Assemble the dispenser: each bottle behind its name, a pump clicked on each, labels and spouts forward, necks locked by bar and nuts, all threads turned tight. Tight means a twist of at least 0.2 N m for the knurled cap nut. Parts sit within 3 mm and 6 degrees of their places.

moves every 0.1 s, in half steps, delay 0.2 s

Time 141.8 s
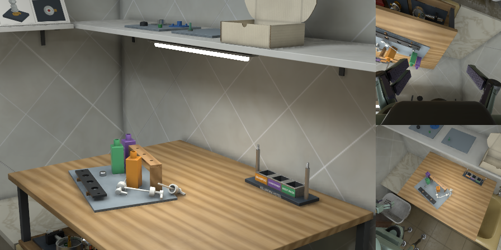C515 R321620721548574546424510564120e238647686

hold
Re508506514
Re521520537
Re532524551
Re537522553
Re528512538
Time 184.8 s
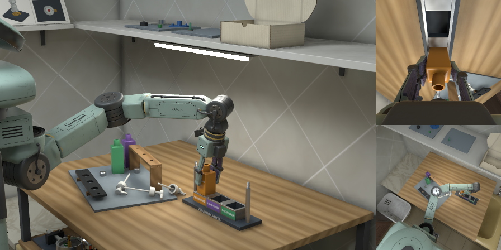C515 R510659676485597520420500441053e434607693

R500498500
R501490497
R504476494
R508454490
R507442490
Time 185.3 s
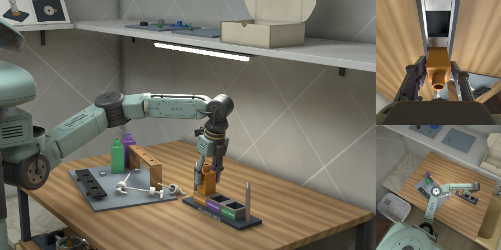C515 R510658676485597520420500441054e434607693

R497440497e499468487
R481448515500502500500
R461462535500506500500
R443476554500508500500
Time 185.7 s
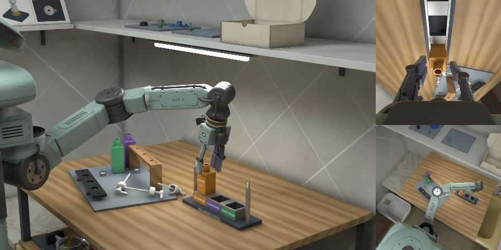C515 R511647674485597520420500441054e435602690

R428486570501510502500e419488545
R419490578501512502500e409488546
R417492579500512500500e405494543
R419492578500510500500e407500538
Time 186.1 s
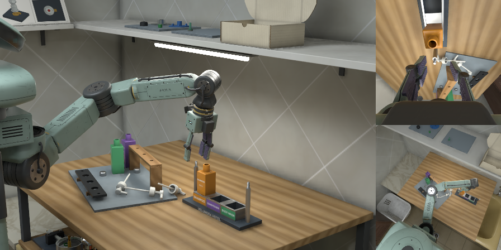C515 R500641685486597521416500445054e423599697

R415496580501510502500e406504534
R417498579499510503500e408506529
R417500579498510501500e407510522
R415504580500512500500e407514518
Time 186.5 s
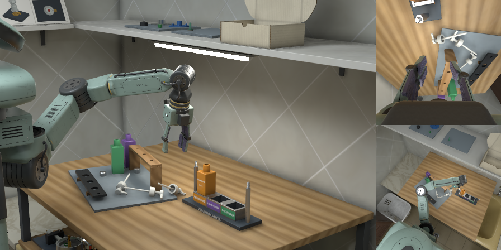C515 R482640702488597523412501453054e402598705

R418508576501512502500e412516514
R419512578501510502500e414518508
R418514581501510502500e416518503
R415516580501512502500e417522500
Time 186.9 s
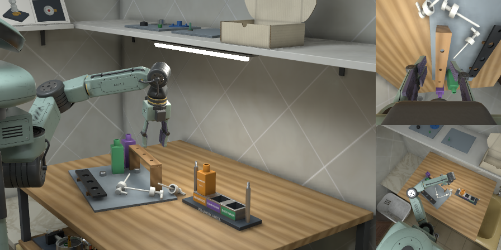C515 R464641718490597524408500460054e382601710

R417516579500512500500e421522496
R422518575500510500500e429522493
R424516574501510502500e433498482
R432514564500508500500e443488480
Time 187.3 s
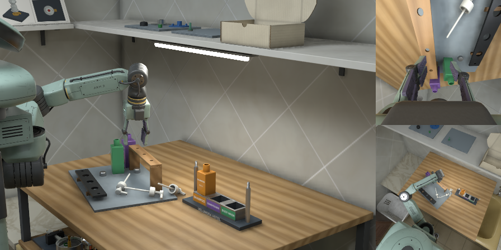C515 R447644736492597524405500468054e364606710

R447510548500506500500e458496486
R471506528
R488502512
hold
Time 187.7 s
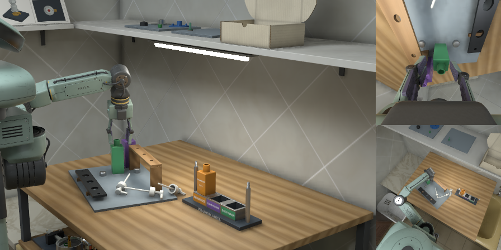C515 R432647749494597524403500474054e352606707

R500500500
hold
hold
hold
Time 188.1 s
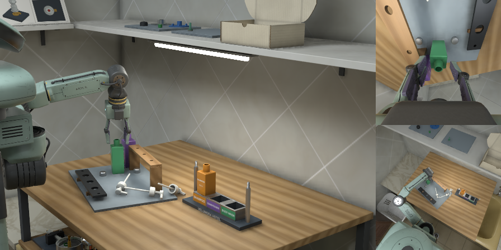C515 R431647751493597525403500474054e351607706

R500506500
R499516503
R499530507
R498540510
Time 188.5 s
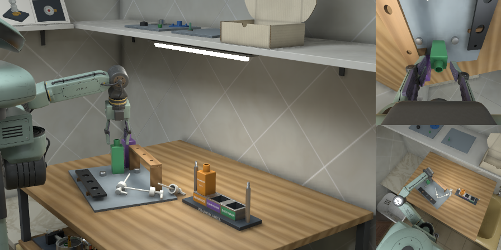C515 R431648751493597525403500474054e351607707

R496544511
R496544511e493518503
R499534507e494510501
R500522504
